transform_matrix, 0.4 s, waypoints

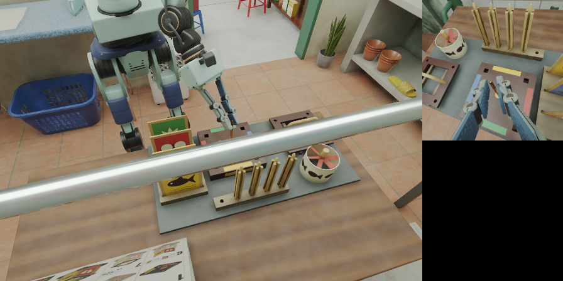R 571 150 946, 62 23 -75, 35 -94 0, 16. Camera 978 -85 1434, -58 26 -77, 42 91 -1
matrix: 0.702 0.352 0.619 0.571 0.264 -0.936 0.232 0.150 0.661 0.000 -0.750 0.946; gripper: 0.016

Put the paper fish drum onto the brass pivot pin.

matrix: 0.703 0.352 0.618 0.579 0.265 -0.936 0.233 0.170 0.661 0.000 -0.751 0.993; gripper: 0.033
